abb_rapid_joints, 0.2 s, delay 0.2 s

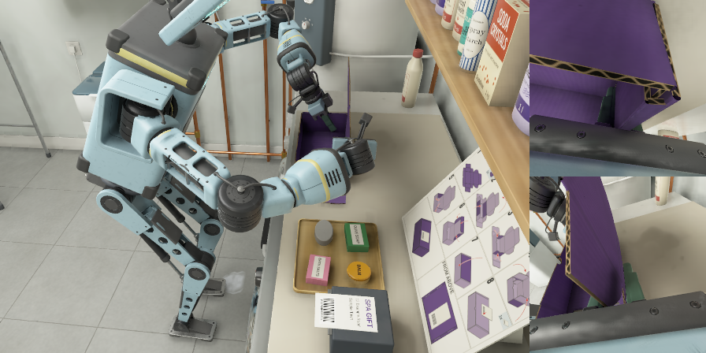R joints 97 39 -71 82 -47 55 -67, 585 -71 974, 1 92 -38, 100 -2 -2, 19. L joints 124 39 -110 118 53 -69 87, 542 157 887, 54 -1 -84, 3 100 1, 9. Torso joints 397. Base. Camera 473 -1098 1631, -11 79 -61, 99 11 -3
T_ROB_R: MoveAbsJ [97.5,38.8,-70.9,81.8,-47.2,54.8,-66.5], vmax, fine, tool0;
T_ROB_R: g_MoveTo 18.6;
T_ROB_L: MoveAbsJ [124.0,39.5,-109.7,118.0,52.9,-69.5,87.1], vmax, fine, tool0;
T_ROB_L: g_MoveTo 8.8;
Set_torso [396.7];
Set_base [0.0,0.0,0.0];

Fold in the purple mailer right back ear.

T_ROB_R: MoveAbsJ [100.8,33.8,-71.0,70.2,-43.5,63.6,-62.3], vmax, fine, tool0;
T_ROB_R: g_MoveTo 18.5;
T_ROB_L: MoveAbsJ [123.7,39.4,-110.0,118.3,51.5,-69.5,87.7], vmax, fine, tool0;
T_ROB_L: g_MoveTo 4.6;
Set_base [-0.1,0.1,0.0];
